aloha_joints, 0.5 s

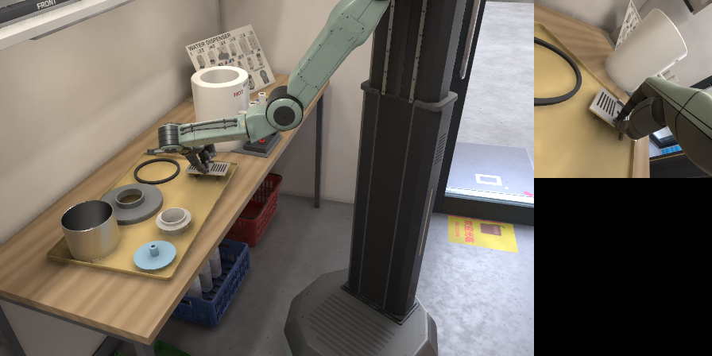R joints 49 28 53 -46 -99 97, 289 -489 853, -26 4 -96, -84 -51 20, 0, tips 19 46 148, 22 67 150, 8 52 80, -13 49 71. Torso joints 772. Base. Camera 1073 620 1683, -58 -60 -55, -70 71 -4
[0.859, 0.488, 0.922, -0.811, -1.723, 1.697, 0.00, 0.019, 0.046, 0.148, 0.022, 0.067, 0.150, 0.008, 0.052, 0.080, -0.013, 0.049, 0.071, 0.772, 0.000, 0.000, 0.000]

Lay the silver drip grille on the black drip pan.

[0.835, 0.346, 1.353, -0.881, -1.804, 1.368, 0.00, 0.020, 0.053, 0.146, 0.023, 0.060, 0.148, 0.008, 0.053, 0.076, -0.013, 0.051, 0.067, 0.772, 0.000, 0.000, 0.000]
